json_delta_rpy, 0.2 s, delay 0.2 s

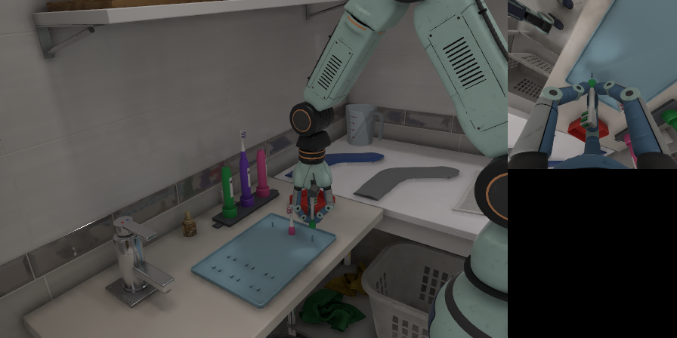R 389 -23 75, 0 0 -100, 99 11 0, 6, tips 0 -12 145, 9 6 144, -9 5 144. Base. Camera -75 696 573, 61 -69 -39, -76 -65 -6

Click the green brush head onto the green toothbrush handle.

{"arm": {"position": {"x": 5.8, "y": -3.9, "z": 7.1}, "rotation": {"roll": -0.2, "pitch": -2.5, "yaw": -1.9}, "grip": 0.00, "index": {"index_x": 1.0, "index_y": 0.0, "index_z": 0.0}}}
